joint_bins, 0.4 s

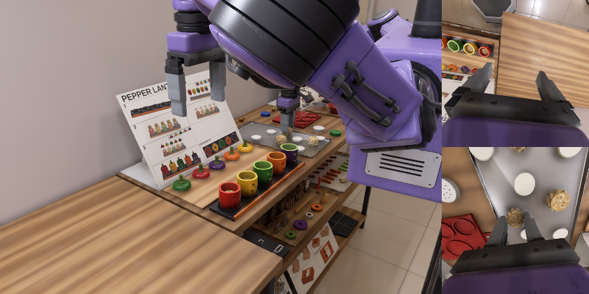R joints 121 68 30 93 -60 -70 43, 474 -458 839, 0 0 -100, 13 99 0, 37. L joints 162 61 44 120 -16 -115 78, 383 259 1153, 0 0 -100, 13 99 0, 94. Torso joints 759. Base. Camera 31 760 1341, 48 -77 -42, -86 -52 -2

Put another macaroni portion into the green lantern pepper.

166 139 128 154 138 85 161 90 128 128 128 127 129 127 128 255 127 128 128 128
